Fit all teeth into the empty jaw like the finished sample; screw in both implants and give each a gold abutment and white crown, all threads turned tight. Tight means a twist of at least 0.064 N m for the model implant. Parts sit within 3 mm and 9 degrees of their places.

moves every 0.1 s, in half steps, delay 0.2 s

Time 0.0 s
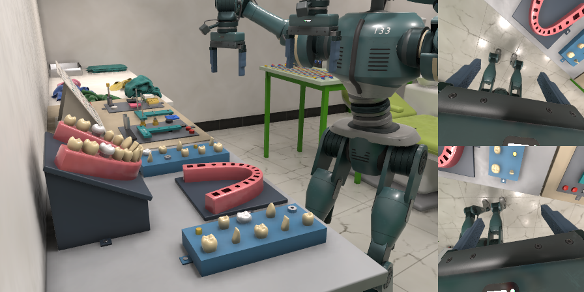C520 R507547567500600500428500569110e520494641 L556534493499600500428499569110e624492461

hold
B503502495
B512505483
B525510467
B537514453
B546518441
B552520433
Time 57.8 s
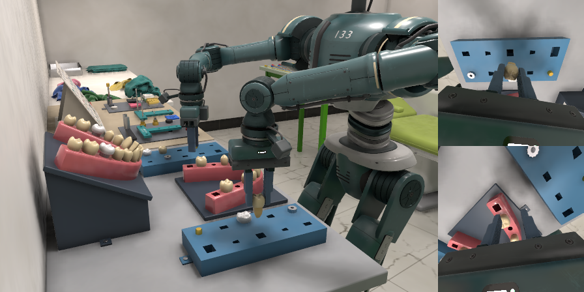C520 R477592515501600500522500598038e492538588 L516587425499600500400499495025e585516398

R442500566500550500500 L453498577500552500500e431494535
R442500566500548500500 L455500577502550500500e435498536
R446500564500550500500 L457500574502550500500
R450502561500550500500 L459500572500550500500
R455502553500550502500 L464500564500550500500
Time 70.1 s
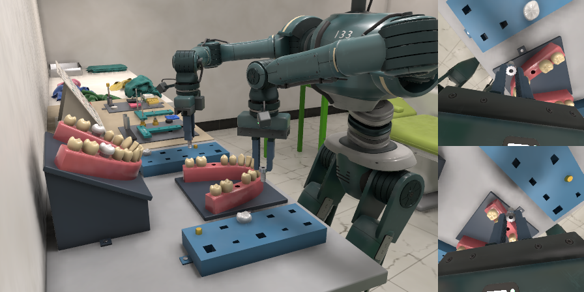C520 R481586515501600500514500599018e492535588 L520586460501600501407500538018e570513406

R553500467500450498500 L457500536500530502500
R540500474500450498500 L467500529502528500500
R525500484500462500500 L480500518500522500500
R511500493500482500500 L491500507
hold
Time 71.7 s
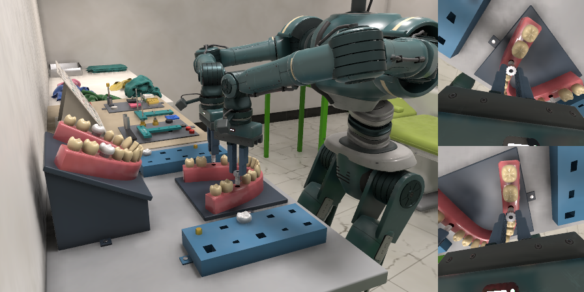C520 R494593506501600501469500595018e491539580 L510594469500600501421499561018e558518415

hold
hold
R500502500498500500500
L500502500
R500504500
R500504500 L500504500
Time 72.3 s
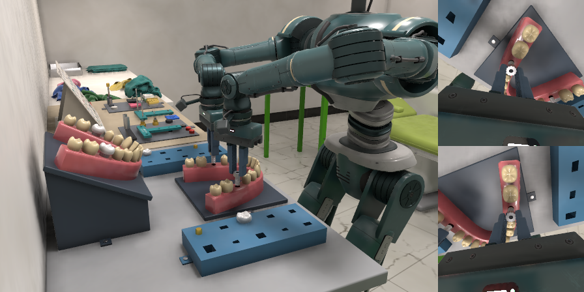C520 R494594506501600500469500595018e491539581 L510594469500600501421499561018e558518415

R500506500 L500506500
R500506500 L500506500
R502506500 L500506500
R502508500 L500508500
R500510500 L500510500
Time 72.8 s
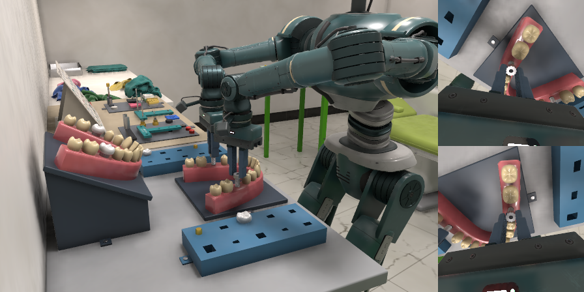C520 R494595506501600500469500595018e491540581 L510595469500600501421499561018e557519415

R498510500 L500510500
R500508500 L500510500
R500508500 L500510500
R500508500 L500508500
R500508500 L500508500
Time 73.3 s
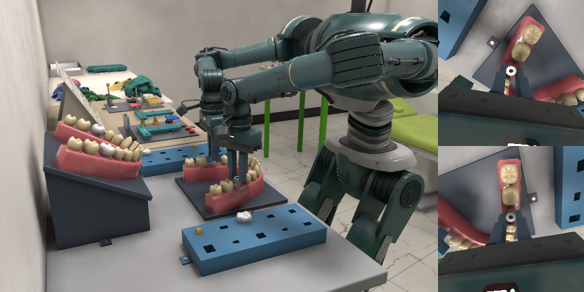C520 R494598506501600500469500595018e492541581 L510598469500600501421499561018e557520415

hold
hold
hold
R500502500500550502500 L500502500498550500500
R500502498498600502500 L500504500498600502500e498496502
R500502498498618500500 L500504500500618500500
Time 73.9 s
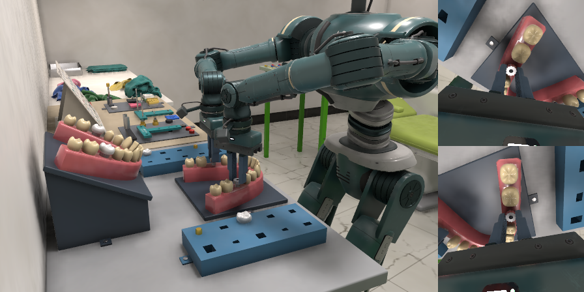C520 R494599506500600500473500596018e492542581 L510599470500600501423499564018e557521415

R500500498498610500500 L500504500500612500500
R500500498498570500500 L500504500500572500500
R500500500498526500500
hold
hold
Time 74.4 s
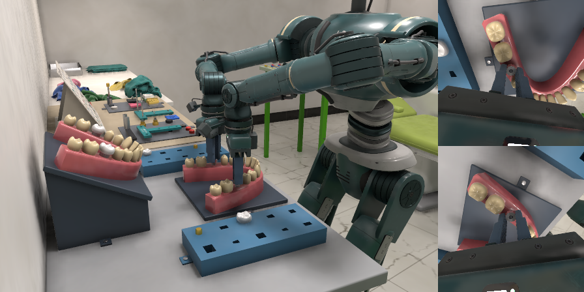C520 R494599506499600500554501584018e492544581 L510599469499600500497500600018e557521415

R500500500500452500510 L500502500500452500510
R500498500502402500506 L500502500500402500506
R498498500502382500500 L498502500500382500500e498494502
R500500500502380500500 L500502500500380502500
R500500502500380500500 L500502500500378502500
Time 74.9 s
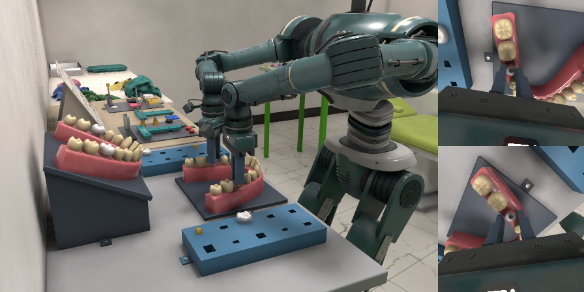C520 R494599506499600500512500599024e492542581 L510599469499600500454499589018e557520415

R500500500500388500500 L500500500500386502500
R500500500502430500500 L498498500500428500500
R500500500502474500500
L500500500500496500500
R500500500
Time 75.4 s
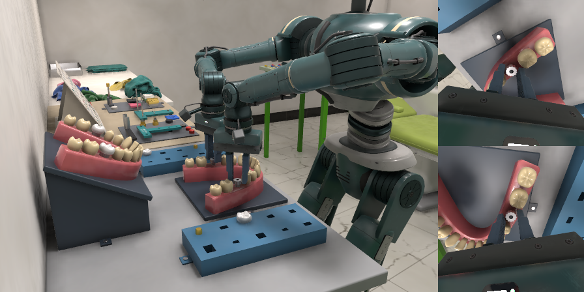C520 R494599506500600500433500574024e491540580 L509599470499600500402499522024e557520415

hold
R500500500498508500488 L500500498500508500488
R500500500498550500500 L500500500500550500500e500494500
R500500500498594500500 L500500500500594500500
R500500500500616500500 L500500502500616498500
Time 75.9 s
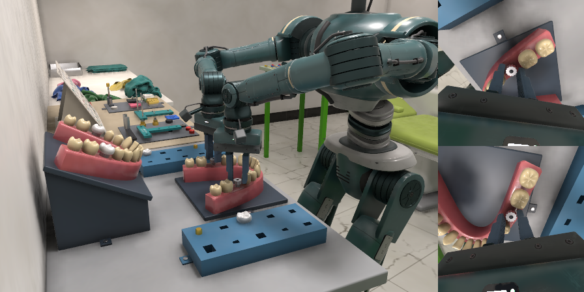C520 R494599506500600499437500578020e492540581 L509599469499600500404499528020e557520415

R500500500498618500500 L500500502500620498500
R500500500498620500504 L500500502500620498500
R500500500498612500500 L502500502500612498500
R500500500498572500500 L502500500500572500500
hold
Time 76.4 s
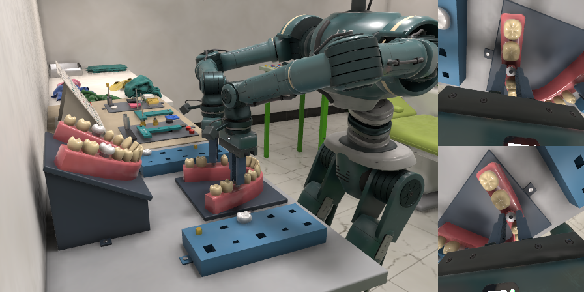C520 R494599506499600500536500593019e492544581 L509599469499600500476500597019e557521415

R500500500500504500500 L502500500500504498500
hold
hold
hold
hold
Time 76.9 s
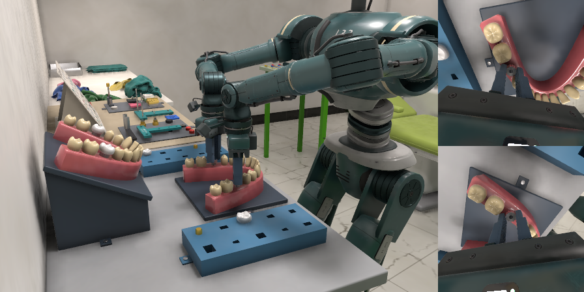C520 R494599506499600500555501584019e492544581 L510599469500600500498500600018e557521415

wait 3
R500500500500452500510 L502500502500452500510e500490502
R500500500500402500505e496486500 L502500500500402502506
R500500500502382500500 L500500500500382502500
R500498500502380500500 L498498498500380502500
R502502500502380500500 L500502500500380500500
R500500502502388500500 L500500500500388500500
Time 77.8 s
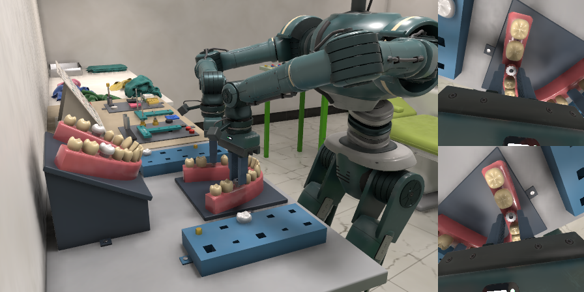C520 R494599506500600500479500598024e492541581 L510599469499600500427499569024e557520415

R500500500500430500500 L500500500500430502500
R500500500500474500500 L500500500500474502500
R500500500
hold
R500500500500510500488 L498500500500508500488
